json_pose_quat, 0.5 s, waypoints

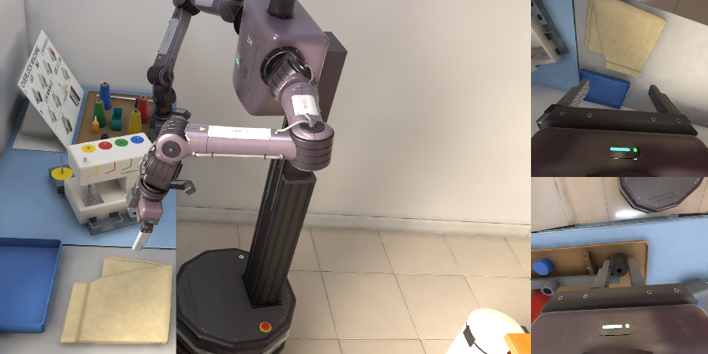R 292 -319 28, 0 0 -100, 17 99 0, 30. L 479 408 320, 24 -10 -97, 1 99 -10, 110. Base. Camera 627 1388 1282, -33 -72 -61, -94 28 18
{"right": {"position": [0.292, -0.319, 0.028], "rotation": [0.001, -0.084, -0.997, 0.001], "gripper": 0.030}, "left": {"position": [0.479, 0.408, 0.320], "rotation": [0.120, 0.000, 0.991, -0.053], "gripper": 0.110}, "base": [0.000, 0.000, 0.000]}

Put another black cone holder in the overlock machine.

{"right": {"position": [0.293, -0.318, 0.042], "gripper": 0.000}}
